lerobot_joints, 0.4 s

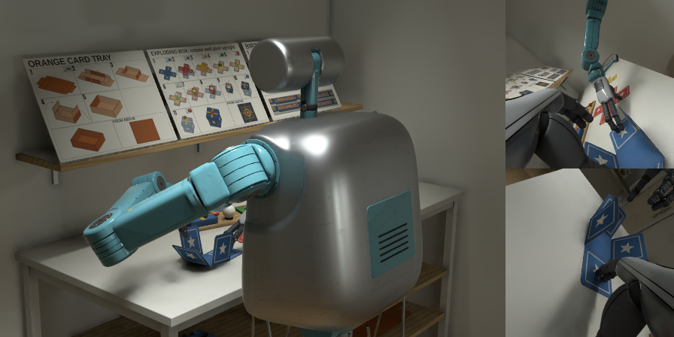R joints 88 64 -112 105 96 -26 -46, 462 -259 6, 17 -7 -98, 30 95 -2, 96, tips 14 -27 114, 21 121 115, 4 122 116. L joints 62 32 -66 104 82 -42 -28, 463 -34 129, 13 -39 -91, -10 91 -41, 70, tips 15 -5 124, 21 -89 126, 4 -89 125. Torso joints 282. Base. Camera -867 1321 740, 62 -75 -24, -77 -64 1
{"right_j1.pos": 88.4, "right_j2.pos": 64.0, "right_j3.pos": -112.5, "right_j4.pos": 104.7, "right_j5.pos": 95.6, "right_j6.pos": -25.9, "right_j7.pos": -45.9, "right_grip.pos": 100, "right_thumb_x.pos": 14.4, "right_thumb_y.pos": -27.5, "right_thumb_z.pos": 113.8, "right_index_x.pos": 21.3, "right_index_y.pos": 121.0, "right_index_z.pos": 114.6, "right_middle_x.pos": 4.0, "right_middle_y.pos": 122.0, "right_middle_z.pos": 115.6, "left_j1.pos": 62.5, "left_j2.pos": 31.5, "left_j3.pos": -65.9, "left_j4.pos": 104.3, "left_j5.pos": 82.0, "left_j6.pos": -41.6, "left_j7.pos": -28.3, "left_grip.pos": 73, "left_thumb_x.pos": 14.9, "left_thumb_y.pos": -4.6, "left_thumb_z.pos": 124.3, "left_index_x.pos": 20.8, "left_index_y.pos": -89.3, "left_index_z.pos": 125.7, "left_middle_x.pos": 3.9, "left_middle_y.pos": -89.3, "left_middle_z.pos": 125.2, "t1.pos": 281.9, "forward.pos": 0.0, "left.pos": 0.0, "turn_left.pos": 0.0}

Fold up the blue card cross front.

{"right_j1.pos": 88.8, "right_j2.pos": 62.7, "right_j3.pos": -113.4, "right_j4.pos": 103.9, "right_j5.pos": 93.2, "right_j6.pos": -26.9, "right_j7.pos": -43.1, "right_grip.pos": 100, "right_thumb_x.pos": 15.5, "right_thumb_y.pos": -27.7, "right_thumb_z.pos": 113.3, "right_index_x.pos": 21.5, "right_index_y.pos": 120.8, "right_index_z.pos": 114.4, "right_middle_x.pos": 3.3, "right_middle_y.pos": 121.3, "right_middle_z.pos": 116.9, "left_j1.pos": 47.3, "left_j2.pos": 35.3, "left_j3.pos": -53.3, "left_j4.pos": 101.3, "left_j5.pos": 109.4, "left_j6.pos": -37.7, "left_j7.pos": -60.6, "left_grip.pos": 73, "left_thumb_x.pos": 14.9, "left_thumb_y.pos": -4.3, "left_thumb_z.pos": 124.3, "left_index_x.pos": 20.8, "left_index_y.pos": -89.4, "left_index_z.pos": 125.7, "left_middle_x.pos": 4.0, "left_middle_y.pos": -89.4, "left_middle_z.pos": 125.2, "t1.pos": 281.5, "forward.pos": 0.0, "left.pos": 0.0, "turn_left.pos": 0.0}
